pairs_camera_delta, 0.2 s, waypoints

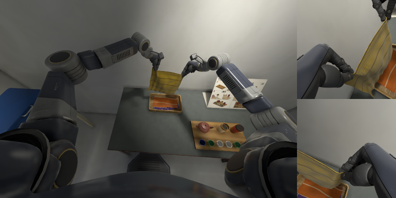R 239 -167 675, -36 49 79, 7 -83 55, 0, tips 13 42 125, 23 50 126, 3 48 126, -10 43 56, -22 42 51. L 48 -203 663, 0 56 83, -65 63 -43, 0, tips 16 -43 125, 22 -51 126, 8 -50 126, -10 -43 56, -22 -41 51. Base. Head 3 56. Camera 870, 0 -56 -83

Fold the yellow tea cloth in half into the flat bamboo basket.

R: position x=+17 y=-17 z=-2 rotation rx=-0.2 ry=+4.0 rz=-7.3 thumb thumb_x=+5 thumb_y=+25 thumb_z=-10 index index_x=-3 index_y=-13 index_z=-5 middle middle_x=+2 middle_y=-12 middle_z=-7 ring ring_x=-1 ring_y=-1 ring_z=+0 little little_x=+0 little_y=+0 little_z=+0 | L: position x=+10 y=-9 z=+5 rotation rx=+0.4 ry=-4.9 rz=-7.4 thumb thumb_x=+2 thumb_y=-23 thumb_z=-10 index index_x=-2 index_y=+14 index_z=-5 middle middle_x=-3 middle_y=+10 middle_z=-7 ring ring_x=+0 ring_y=+0 ring_z=+0 little little_x=+0 little_y=+0 little_z=+0 | base forward=+0 left=+0 turn_left=+0.0 | head pan=-0.7 tilt=+0.0
